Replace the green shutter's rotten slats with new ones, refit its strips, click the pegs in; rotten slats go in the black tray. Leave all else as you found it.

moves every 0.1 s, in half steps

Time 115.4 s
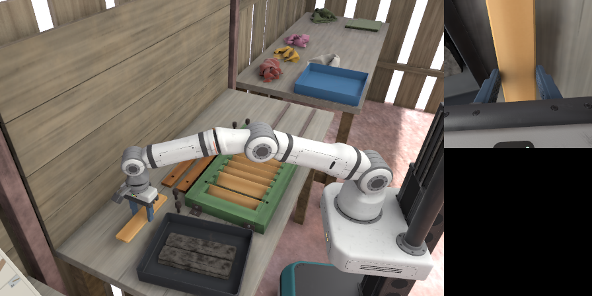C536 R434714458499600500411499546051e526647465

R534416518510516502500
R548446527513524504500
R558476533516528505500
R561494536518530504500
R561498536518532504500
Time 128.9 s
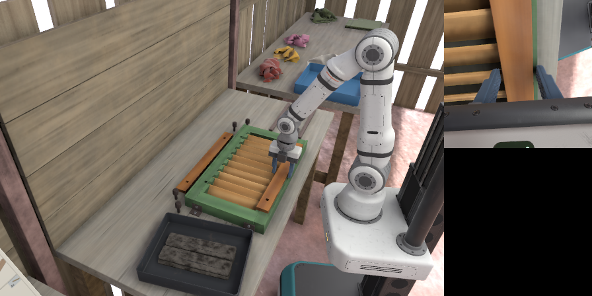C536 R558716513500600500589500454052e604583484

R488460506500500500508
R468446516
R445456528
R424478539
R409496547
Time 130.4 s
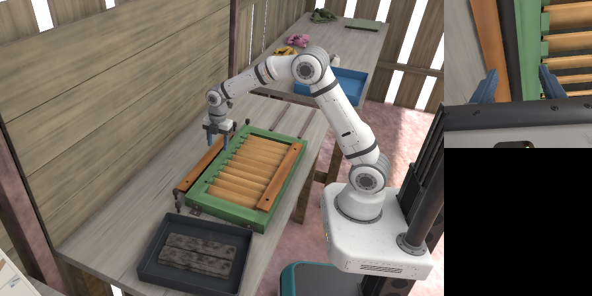C536 R494708546501600500589500454060e566603505

R435552531
R457562522
R475550513
R489528505
hold
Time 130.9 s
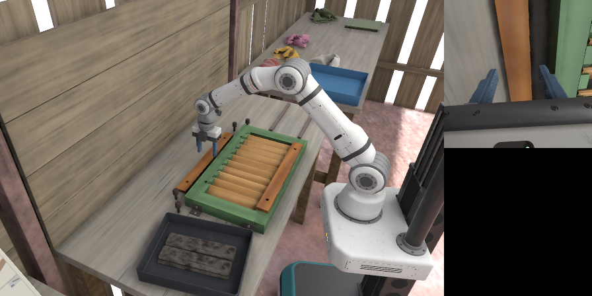C536 R486720551500600500589500454060e555615511

hold
hold
hold
R500508500500500500494
R500518500
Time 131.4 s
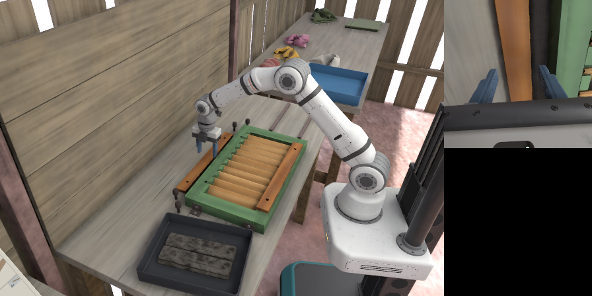C536 R486721551500600500589500454060e555615511

R502528499
R502534499
R500530500
R500522500
R500510500
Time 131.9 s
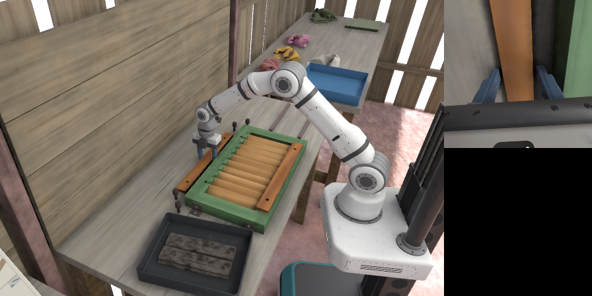C536 R486728551500600500589500454054e553618512

hold
hold
R500500500500500500475
hold
hold
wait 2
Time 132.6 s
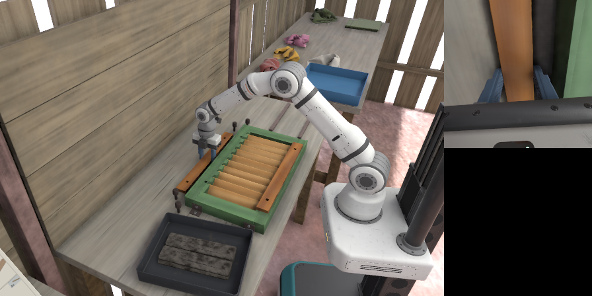C536 R486729551500600500589500454044e552618512

hold
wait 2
R500486500
R500468500
R502438499
R507418496
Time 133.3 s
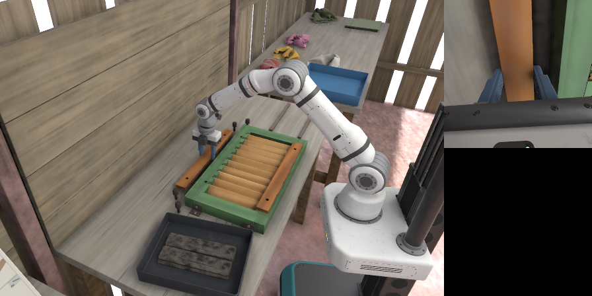C536 R486722551500600500589500454043e555615511

R532426484
R560450472
R577476462
R577498462
R553520473
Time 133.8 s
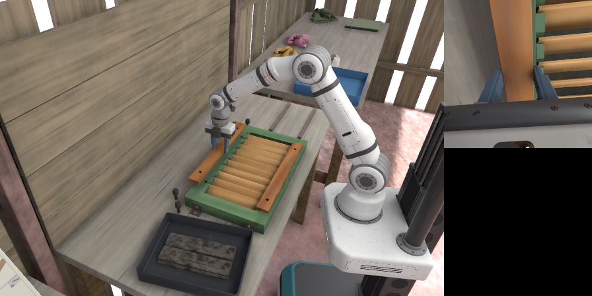C536 R501711543500600501589501454043e568602504

R525530487
R507530496
R502520499
R502508499
hold
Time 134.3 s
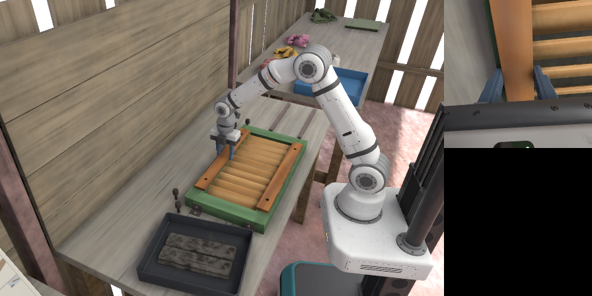C536 R504717541500600500589500454043e567602504

R500500500
hold
R500502500500500500510
R500502500500500500509
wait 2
R498498501
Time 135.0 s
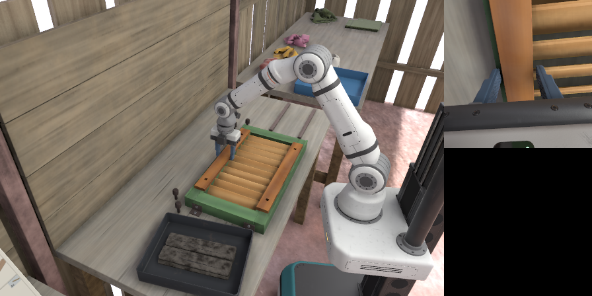C536 R504717541500600500589500454052e567602504

R500484500
R500468504500500500488
R506452529
R511450557
R516468584
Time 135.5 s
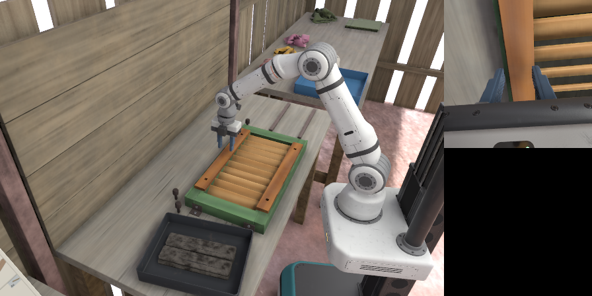C536 R505708547500600500589500454040e571600505

R520488600
R519498607
R520500609500500500500
R520498609
R520498609
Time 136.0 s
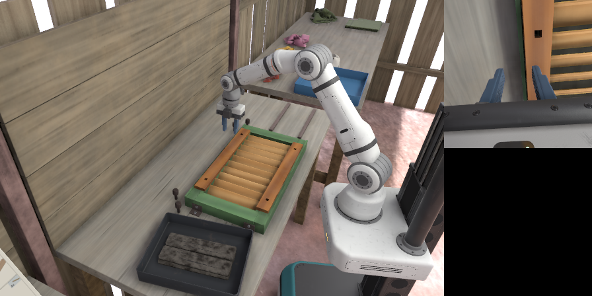C536 R511706576500600500589500454040e571607519

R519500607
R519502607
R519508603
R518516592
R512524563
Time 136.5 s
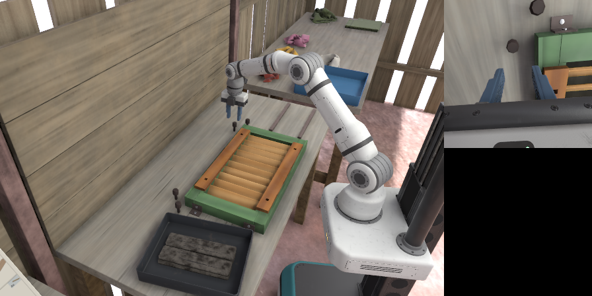C536 R516708604500600500589500454040e571620535

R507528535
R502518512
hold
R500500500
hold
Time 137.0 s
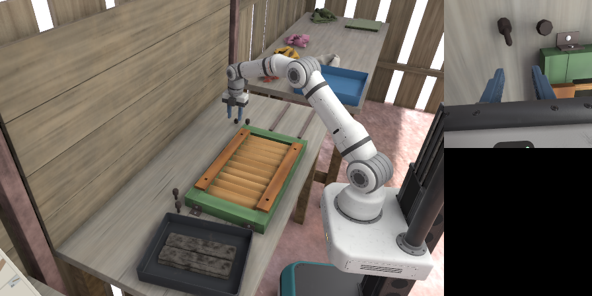C536 R517712608500600500589500454040e570624538

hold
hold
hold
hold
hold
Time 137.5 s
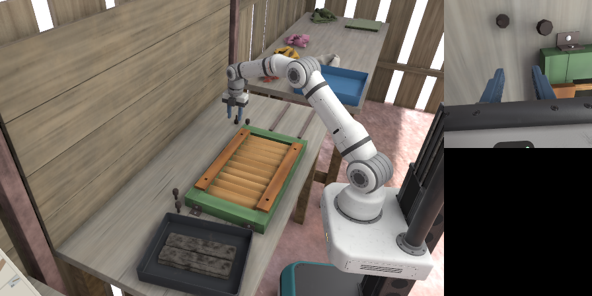C536 R517712608500600500589500454040e570624538

hold
hold
R502496504509498495489
R503490505520498490500
R502486508528498488500
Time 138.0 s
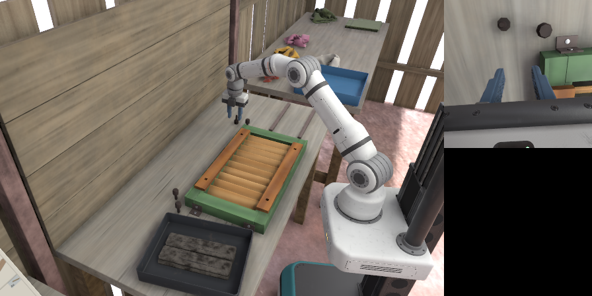C536 R517711609504600507589500455035e570622536

R503486510529498487500
R504486512530496484500
R504482512530496484500
R503482510531498486500
R503484510533498485500
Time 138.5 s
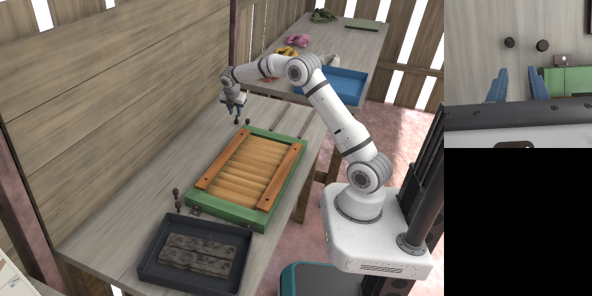C536 R518707612516592535590501457029e567617529

R503484510533496485500
R501484511531496486500
R503492514531498486500
R500504518530498484500
R498526521521498489500
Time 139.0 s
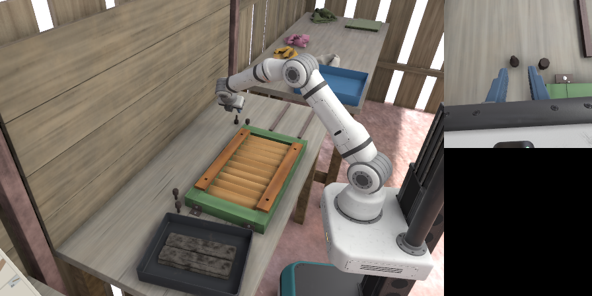C536 R519705616526575560591500459029e563617525

R497544524512498494500
R498544521
R498534514
R499518507503500501500
hold
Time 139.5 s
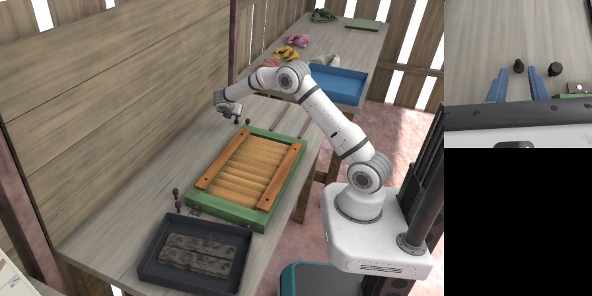C536 R518714620528571565592500460029e560624529

hold
hold
R505508509500500500493
R509518518
R510524524
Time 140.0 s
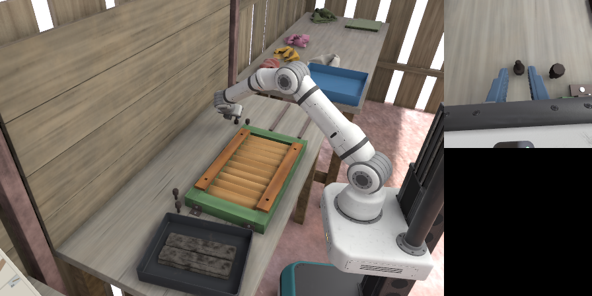C536 R519716622528571565592500460024e559625530

R509522522
R509522518
R507516514
R504508507
hold
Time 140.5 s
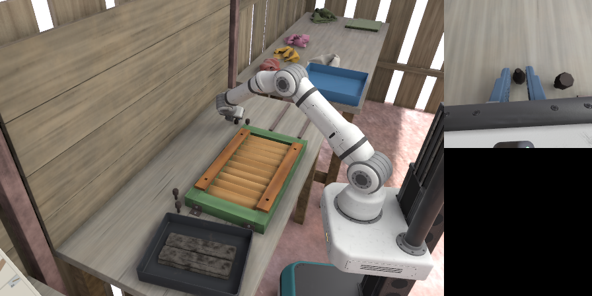C536 R521721626528571565592500460022e559629533

hold
R500500500500500500478
hold
hold
hold
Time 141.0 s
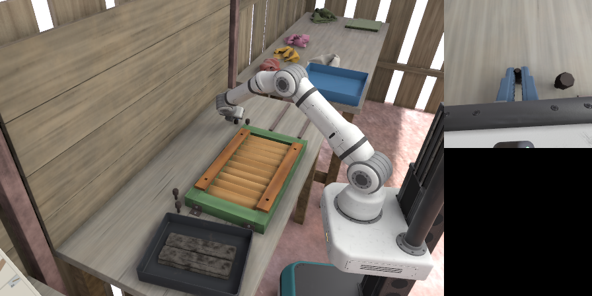C536 R521721626528570565592500460009e559629534

hold
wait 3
R498490492
R494476483
R490450476
R488428472498500501500
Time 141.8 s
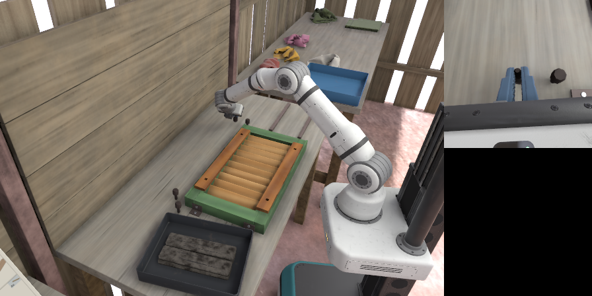C536 R519714623528571565592501460009e560625531

R487422471492500502500
R487432471487500505500
R483458471478502509500
R480480470471502513500
R480496470467502515500
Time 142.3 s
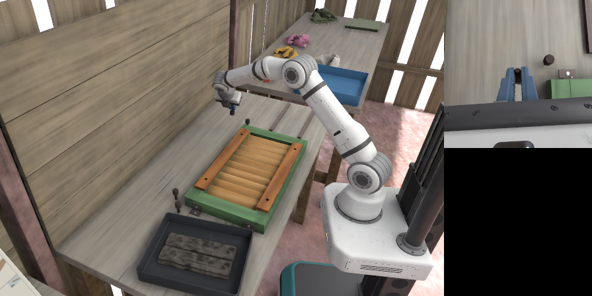C536 R514701614522583550591500460009e564617526

R482502469466502517500
R480504470466502517500
R479504468465502516500
R479504468467500515500
R479502468468500516500
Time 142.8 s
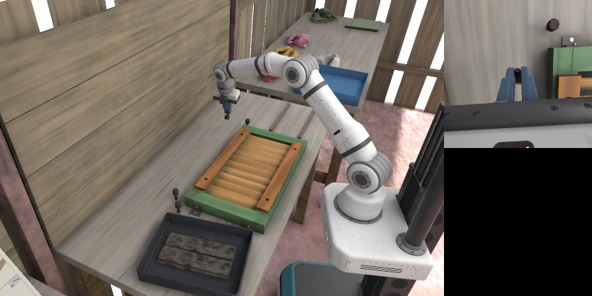C536 R509702606509597522591501458009e565618529

R481502467465502516500
R481502467465502516500
R480502470467502515500
R479498468467502515500
R479500468465502516500
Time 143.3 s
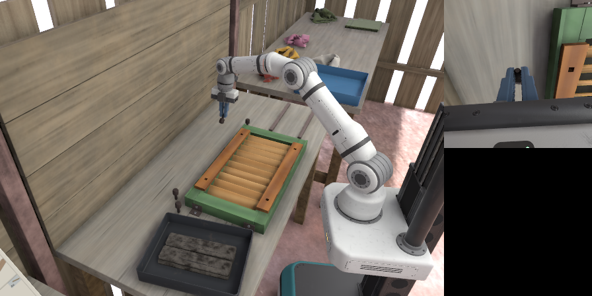C536 R503702597494599491590501457009e566623534

R479498468466502517500
R481498467466502517500
R479496468467502515500
R479498468467502515500
R480498470466500517500
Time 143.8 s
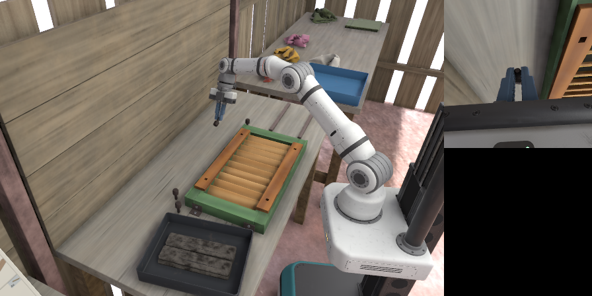C536 R497702588480590461589501455009e566629540

R482498469466500517500
R480504470467502515500
R480520470469502514500
R484538474471502513500
R490568485480500510500
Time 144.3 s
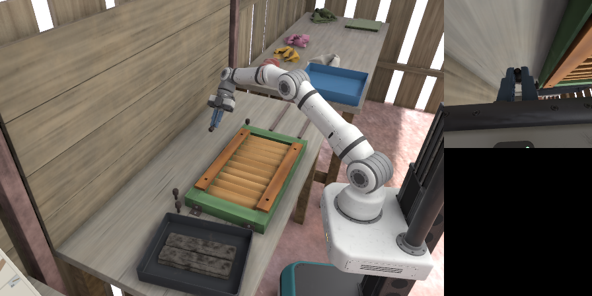C536 R492708581468572438589500454009e565639545

R496590493493500504500
R498588496
R501572497
R502550499
R501530502
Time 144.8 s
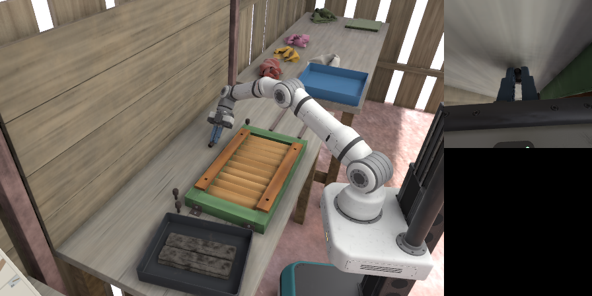C536 R492727580468571437589500454009e563649549

R500514500
R500506500
hold
hold
R500506500502500499512
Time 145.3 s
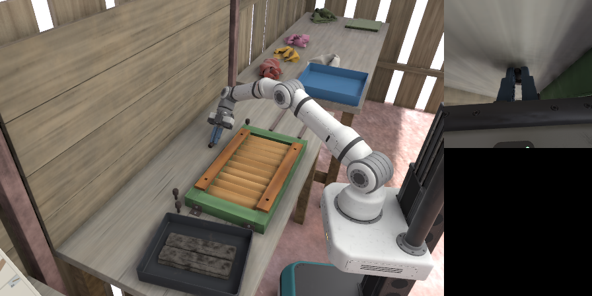C536 R492727580467570437589501454009e563650549

hold
hold
hold
R505496502499500498500
R509484513
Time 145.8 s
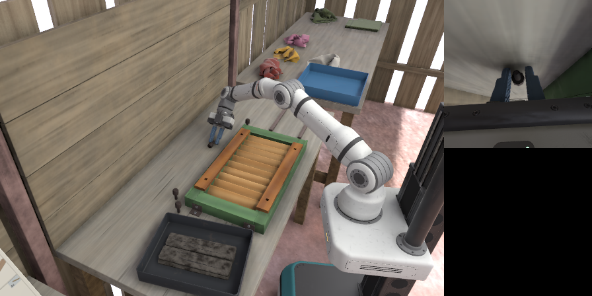C536 R492727581467570437589500454021e563650549

R510456520500500500519
R507422514
R505402509502500499500
R503404505
R501424502509500495500
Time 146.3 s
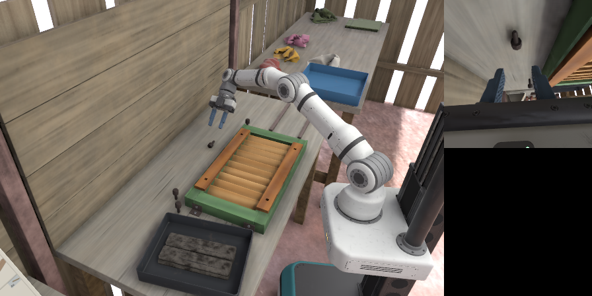C536 R494706584468572438589500454040e566643548

R498454496521498489500
R496480493530498484500
R495498491534500483500
R498504492534500483500
R498504492534500483500
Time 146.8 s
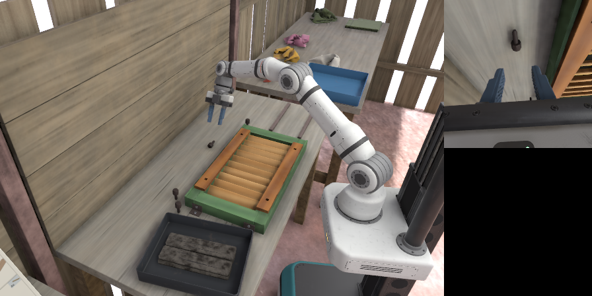C536 R493702582480590461589500454040e564629538

R497504495534500483500
R496502493534498483500
R496500493536498482500
R496500493536500482500
R497500495534500483500
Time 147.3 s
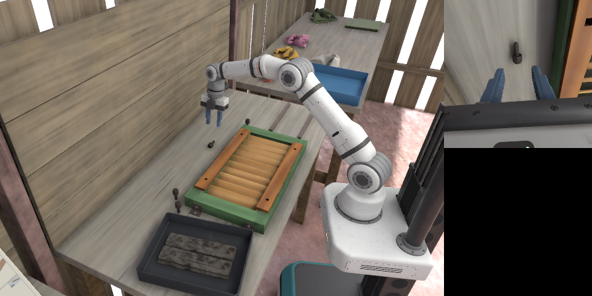C536 R492703580496600492589500455040e561620527

R497500495534500483500
R497498495534500483500
R496498493533498481500
R496498493533498481500
R496498493534500483500
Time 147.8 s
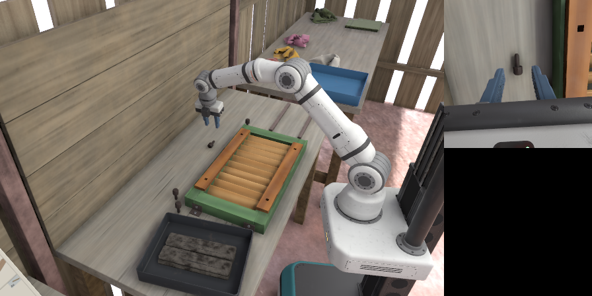C536 R491703579513596523589498455040e557617517

R496496493535500484500
R496496493534500483500
R496496493534500483500
R495498491534500483500
R495506487533498481500
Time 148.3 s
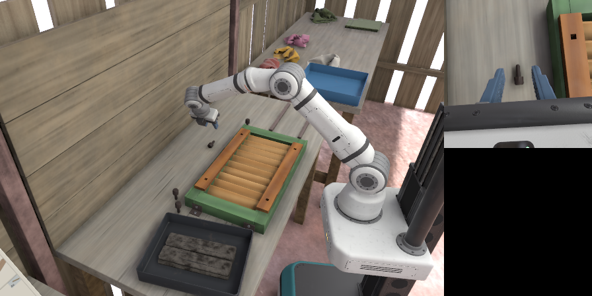C536 R490702577528581551589499454040e551618509

R492522484531498482500
R488546477523500488500
R487570471512500494500
R488574472
R489558479500500500500
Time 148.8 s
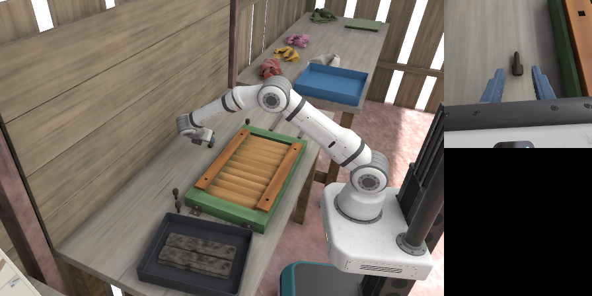C536 R487717570534570562589498454040e542628504

R494532488
R500512496
hold
R500500500
hold
R501504502500500500493
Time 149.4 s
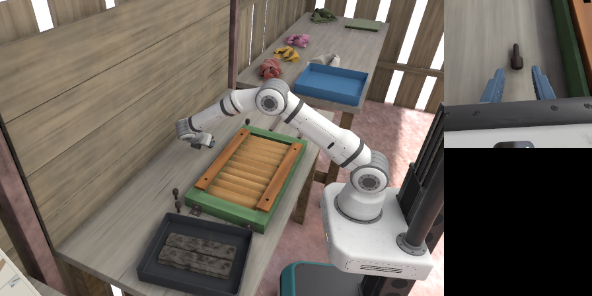C536 R486720569534571562589498454040e540630504

R505510509
R506516515
R507522519
R507522519
R508520516
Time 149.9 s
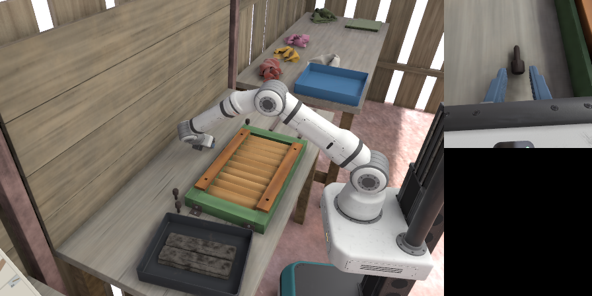C536 R488725573534571562589498454033e539632507

R506514512
R505512511
R504508507
R502504504
hold
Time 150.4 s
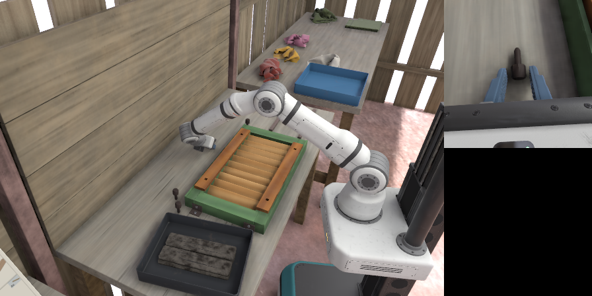C536 R489728575534571562589498454033e539634508

R503500501500500500467
hold
hold
R500500500
hold
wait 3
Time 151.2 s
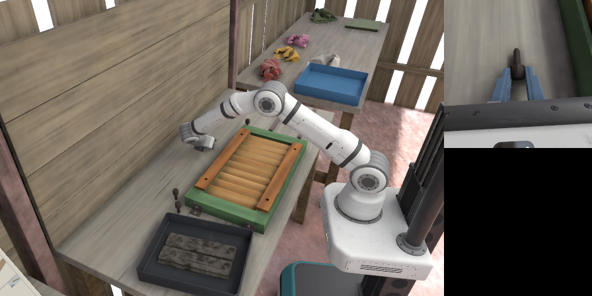C536 R489728575534571562589498454020e539634508

R495490491
R492478484498500501500
R492464484489500505500
R495454491479500511500
R499450498472500515500
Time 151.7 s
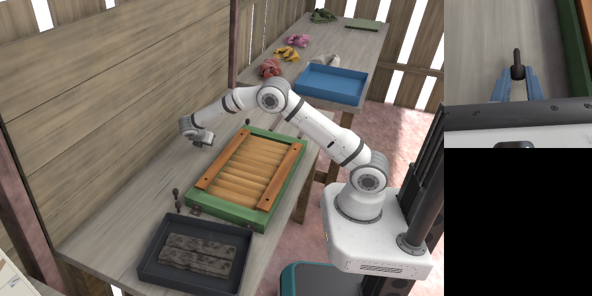C536 R487721572531577556589498454020e542628507

R503452501468500516500
R506458504466502517500
R511462503468502516500
R516468505468500516500
R521474502467500515500
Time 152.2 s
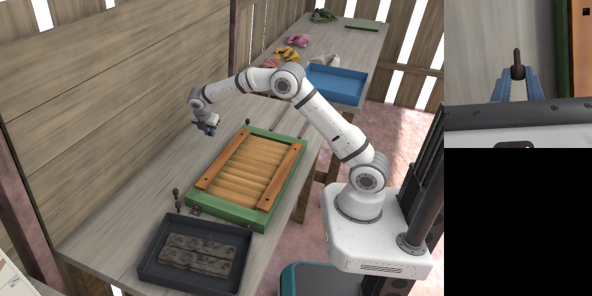C536 R489710573517594531589499455020e553618512

R527480504467500515500
R530484505468500516500
R535488507466502517500
R537490506466502517500
R539494505468500516500
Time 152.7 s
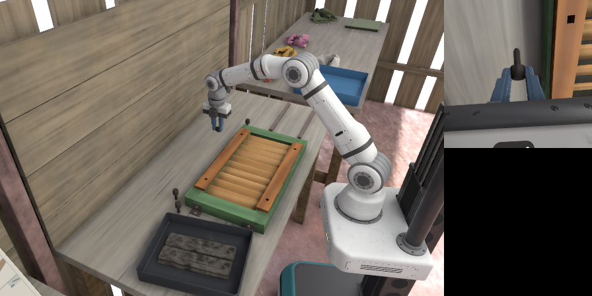C536 R498706575502600501589499455020e563613520

R539492505468500516500
R539490507468502516500
R539492507468502516500
R539492505468500516500
R539490505468500516500
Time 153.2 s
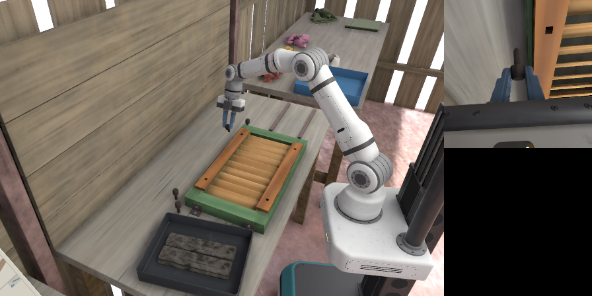C536 R508703576486595472589500455020e573612528

R538490508467502515500
R539488507465502516500
R539488507466500517500
R538488508469500518500
R533488508473500514500
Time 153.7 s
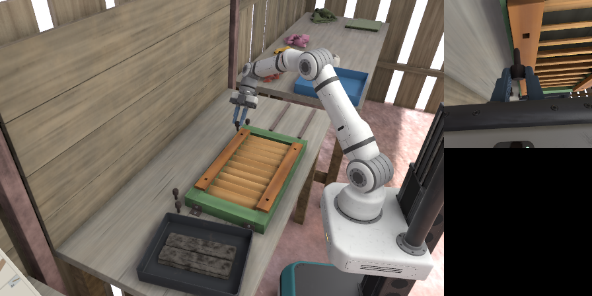C536 R519700578471579445589501454020e580616538

R528492506476500510500
R515496503
R505498502496500502500
hold
R500500500
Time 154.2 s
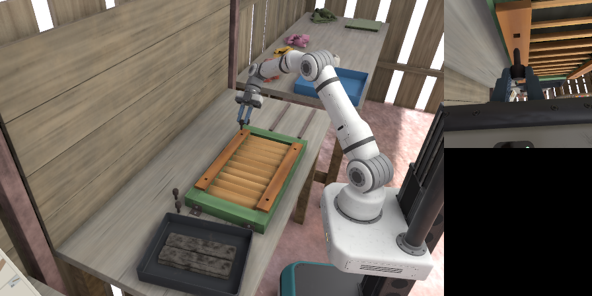C536 R523699579468571437589500454020e582619542

R500504500
R502514499
R504526498
R504532498
R502530499
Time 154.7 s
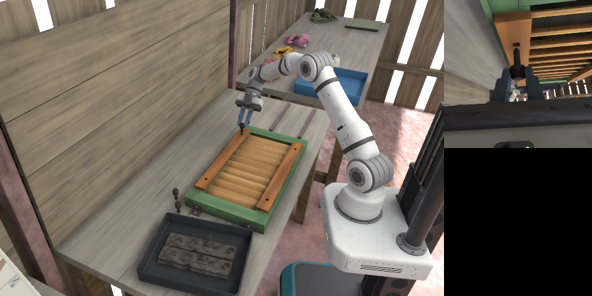C536 R523704579468571437589500454020e582620543

R500528500
R500526500
R500528500
R502530499
R501530497
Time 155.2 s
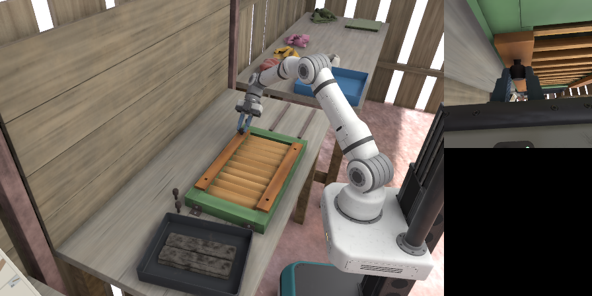C536 R523710579467570437589501454020e581623545

R500532496
R499524494
hold
hold
R500512496
R501508497
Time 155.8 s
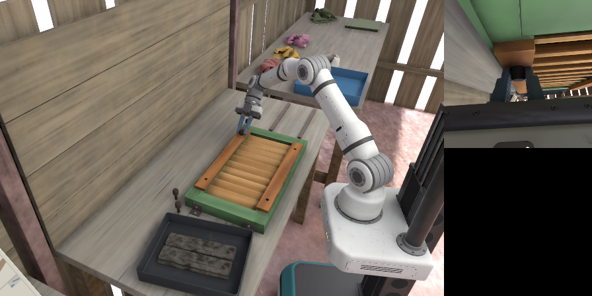C536 R523713579467570437589501454020e580625546

R501504497
R502500499
R502498499
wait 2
R502498499499500498510
R502498499499500498509
